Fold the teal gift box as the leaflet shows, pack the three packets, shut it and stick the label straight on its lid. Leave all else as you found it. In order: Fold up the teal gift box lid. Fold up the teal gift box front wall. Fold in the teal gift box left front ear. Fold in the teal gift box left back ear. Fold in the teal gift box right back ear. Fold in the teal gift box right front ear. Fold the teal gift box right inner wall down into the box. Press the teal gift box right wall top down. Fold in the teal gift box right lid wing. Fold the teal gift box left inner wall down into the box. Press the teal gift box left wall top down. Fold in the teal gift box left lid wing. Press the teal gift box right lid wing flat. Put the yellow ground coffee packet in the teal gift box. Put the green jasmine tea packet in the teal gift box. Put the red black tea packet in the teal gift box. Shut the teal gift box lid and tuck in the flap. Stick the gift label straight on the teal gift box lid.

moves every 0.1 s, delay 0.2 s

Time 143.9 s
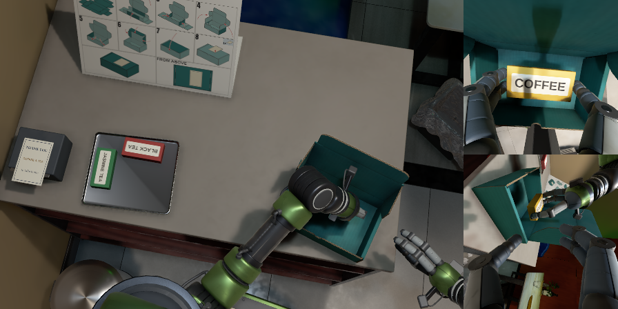C573 R600807292433525570478403513060t500461645i512538646m488538647e569780197 L566820319513596524589500454099t500558646i512442647m488442647e484781252

L499527499
L499519499
L499512499
L499507499
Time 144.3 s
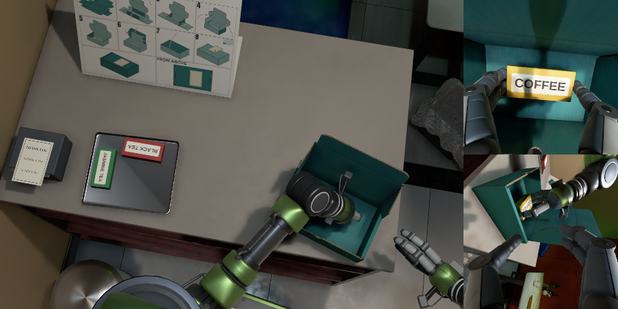C573 R600807292433525570478403513060t500461645i512538646m488538647e569780197 L566832319513596524589500454099t500558646i512442647m488442647e484781251

Lt500494501i500506501m500506501
Lt500498500i500502500m500502500
Lt500501500i500499500m500499500
Lt500502500i500498500m500498500
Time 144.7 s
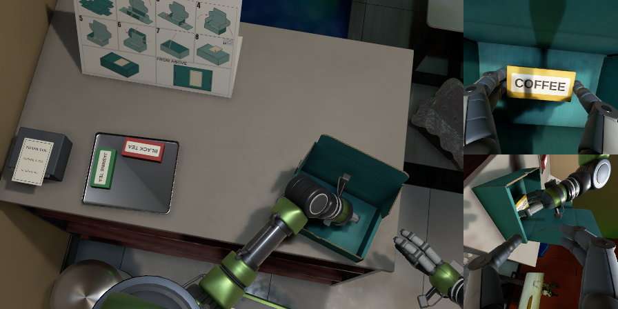C573 R600807292433525570478403513060t500461645i512538646m488538647e569780197 L566835319513596524589500454100t500559646i512442647m488442647e483781251

Lt500503500i500496500m500496500
Lt500504500i500496500m500496500
hold
Lt500503500
Li500499500
Lm500499500
hold
Li500499500
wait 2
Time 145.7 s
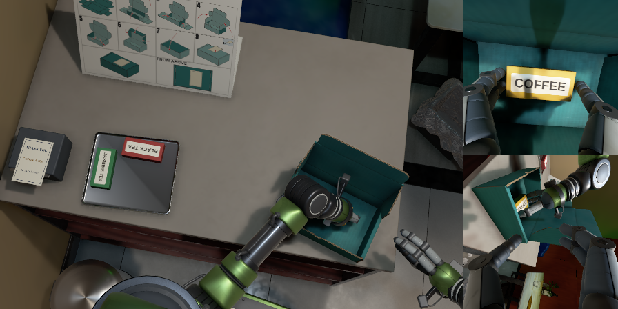C573 R600807292433525570478403513060t500461645i512538646m488538647e569780197 L566835319513596524589500454113t500565645i512436647m488436647e483781251

L499495500
L499489499
L499478498
L498469496
L497459495
L492454495501499501500
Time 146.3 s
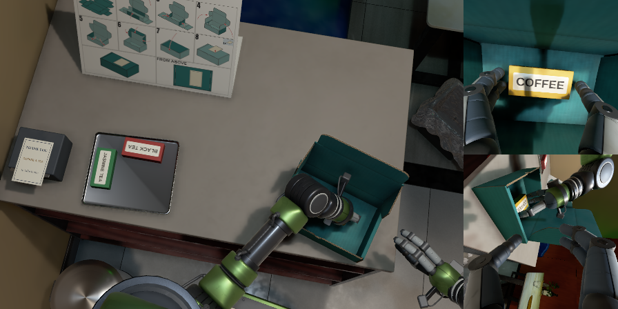C573 R600807292433525570478403513060t500461645i512538646m488538647e569780197 L566832319513596524589500454113t500565645i512435647m488436647e483781251

L473460498501493502500
L451472503501486502500t500504500i500496500m500496500
L434483507500480503500
L427489509500477503500
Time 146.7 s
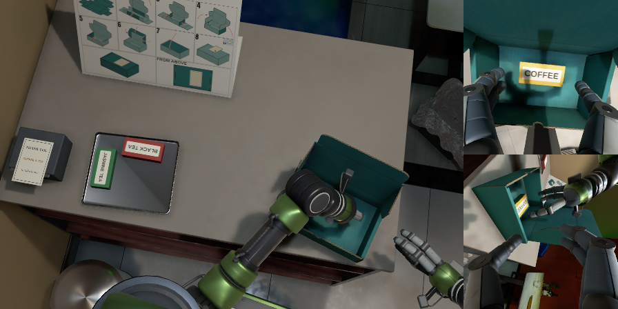C573 R600807292433525570478403513060t500461645i512538646m488538647e569780197 L563818318512596526590501455113t500565645i512435647m488436647e482781250

L425493512499474503500
L425497513498472502500
L425501514497470501500
L425503514496469501500
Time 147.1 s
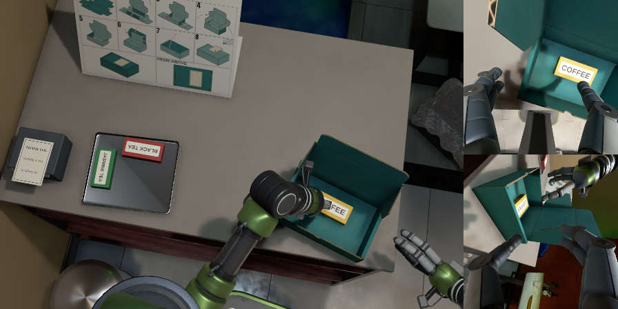C573 R600807292433525570478403513060t500461645i512538646m488538647e569780197 L539813321502596527598503479121t500569645i512431647m488432647e474781241

L425504515496468501500
L424506515496467501500
L424506516497466500500
L424508516498466500500
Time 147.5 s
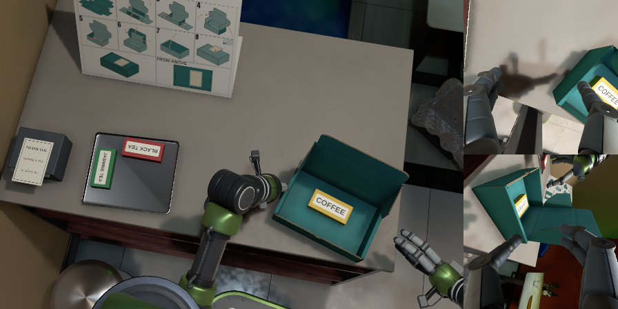C573 R600807292433525570478403513060t500461645i512538646m488538647e569780197 L514814326493597521599504514121t500569645i512431647m488432647e473780232

L425508516498466500500
L425508516498467500500
L425508516499467500500
L424509516499468500500
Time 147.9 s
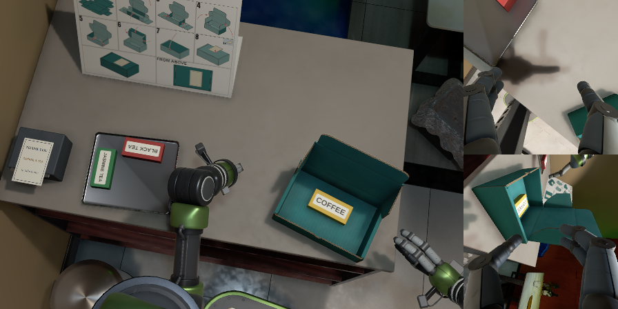C573 R600807292433525570478403513060t500461645i512538646m488538647e569780197 L485817332487598513583504555121t500569645i512431647m488432647e477780231

L424509517500469500500
L424509516500470499500
L424509516501471499500
L424509516502472499500
